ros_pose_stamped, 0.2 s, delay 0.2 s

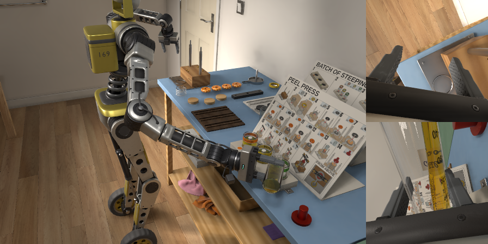R 330 -757 105, 70 -72 0, -5 -5 -100, 51. L 384 366 170, 26 32 -91, 78 -62 0, 72. Base. Camera -234 -1356 716, 33 81 -49, 93 -37 0
right_pose: {position: {x: 0.3300, y: -0.7567, z: 0.1049}, orientation: {x: -0.288, y: 0.646, z: -0.663, w: 0.243}}
right_gripper: {position: 0.0509}
left_pose: {position: {x: 0.3840, y: 0.3665, z: 0.1699}, orientation: {x: -0.880, y: -0.426, z: -0.189, w: 0.091}}
left_gripper: {position: 0.0721}
base: {forward: 0.0000, left: 0.0000, turn_left: 0.000}

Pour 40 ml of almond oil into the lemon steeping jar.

right_pose: {position: {x: 0.3306, y: -0.7564, z: 0.1070}, orientation: {x: -0.294, y: 0.641, z: -0.668, w: 0.237}}
right_gripper: {position: 0.0400}
left_pose: {position: {x: 0.3839, y: 0.3667, z: 0.1698}, orientation: {x: -0.880, y: -0.426, z: -0.189, w: 0.091}}
